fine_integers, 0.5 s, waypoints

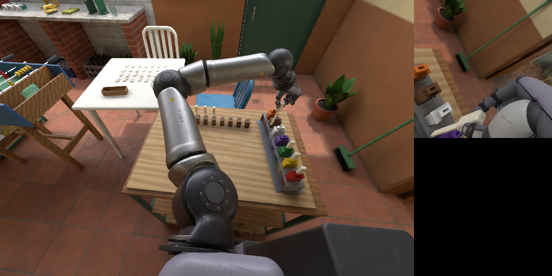R -185 -553 1038, 1 -1 -100, -94 -33 -1, 6, tips 14 26 104, 14 51 106, 6 38 53, -8 36 47. Base. Head -85 52. Camera 56 -78 1419, 5 -61 -79, -100 -9 0
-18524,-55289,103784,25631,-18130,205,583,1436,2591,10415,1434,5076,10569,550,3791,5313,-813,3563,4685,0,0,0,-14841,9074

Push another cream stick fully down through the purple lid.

-24253,-52089,102020,22987,-21323,138,0,1652,4291,9814,1568,3370,9833,551,3794,5305,-810,3526,4714,21,5,8,-14749,9067
